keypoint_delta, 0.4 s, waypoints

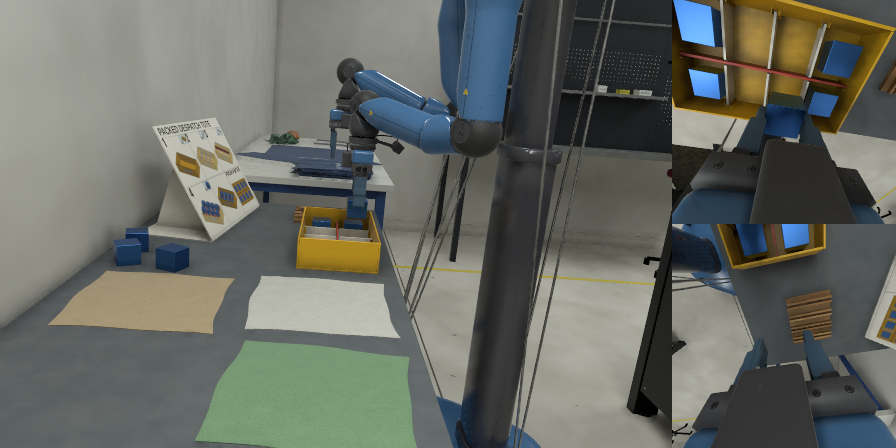R 37 191 1545, 0 100 0, -100 0 -1, 53. L 74 270 1320, 0 100 0, -1 0 100, 48. Base. Camera 1193, 2 25 97, 100 -7 0

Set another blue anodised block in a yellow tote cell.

R500500500 L500508500500499490500500510 B500500500
